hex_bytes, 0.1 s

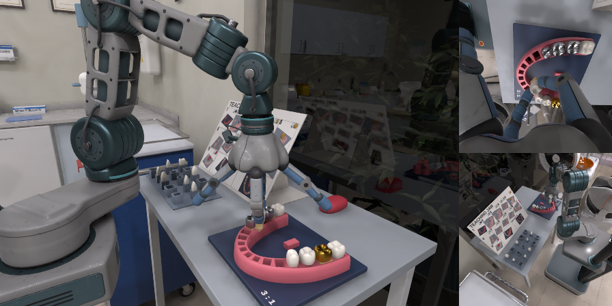R 60 268 483, 6 100 -1, 98 -6 -17, 160, tips 0 -126 136, 19 0 159, 0 125 137, -18 0 158. Base. Camera 383, 0 30 96, 100 0 0

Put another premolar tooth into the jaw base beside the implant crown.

74F89980B7FC80D7AC000800800800800800800800800800800800800800800800
